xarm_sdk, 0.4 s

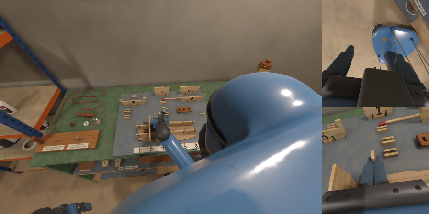R 440 -314 968, 69 -45 -57, -55 -84 0, 5. L 270 281 930, 0 0 -100, 0 -100 0, 94. Base. Head -38 53. Camera 89 -46 1658, 47 -37 -80, -62 -79 0
right.set_servo_cartesian([440.2, -314.2, 967.9, -179.9, -54.9, -33.2])
right.set_gripper_position(48)
left.set_servo_cartesian([270.3, 280.7, 929.7, 180.0, 0.0, 0.0])
left.set_gripper_position(850)
base.move(0.0, 0.0, 0.0)
head.move(-38.0, 52.9)

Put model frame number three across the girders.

right.set_servo_cartesian([439.7, -313.8, 960.8, -179.9, -55.0, -33.2])
right.set_gripper_position(202)
left.set_servo_cartesian([270.4, 280.7, 929.7, 180.0, -0.1, 0.0])
base.move(-0.1, 0.0, 0.0)
